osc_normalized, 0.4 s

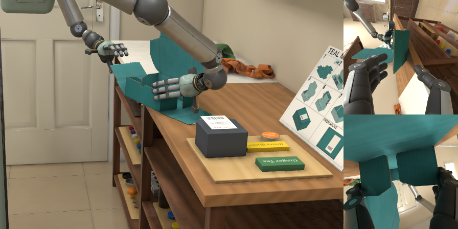R 534 -59 943, -35 83 -43, -94 -33 11, 126, tips 0 -90 135, 23 81 142, 0 84 141, -23 81 142. L 387 306 959, 37 -90 -21, -7 20 -98, 59, tips 0 39 145, 23 -37 147, 0 -38 147, -23 -38 147. Base. Camera 72 -1895 1489, 23 92 -32, 97 -22 5

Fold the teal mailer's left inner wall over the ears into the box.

[0.000, 0.000, 0.000, 0.000, 0.000, 0.000, -1.00, 0.000, 0.000, 0.000, 0.000, 0.000, 0.000, 0.000, 0.000, 0.000, 0.000, 0.000, 0.000, 0.004, -0.009, -0.166, -0.006, 0.004, 0.008, 0.05, 0.000, 0.000, 0.000, 0.000, 0.000, 0.000, 0.000, 0.000, 0.000, 0.000, 0.000, 0.000, 0.000, 0.000, 0.000]
